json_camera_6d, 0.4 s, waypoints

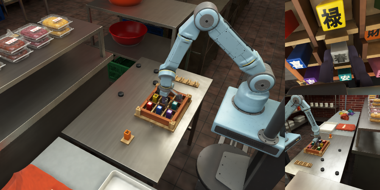R 121 33 1281, -2 76 65, 49 -56 67, 25. Camera 938, 3 -75 -66
{"arm": {"position": [0.121, 0.033, 1.281], "rotation": [-0.872, -0.336, 0.357, 0.490, -0.560, 0.668], "gripper": 0.025}}

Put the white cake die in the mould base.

{"arm": {"position": [0.121, 0.033, 1.281], "rotation": [-0.872, -0.344, 0.349, 0.489, -0.563, 0.666], "gripper": 0.040}}
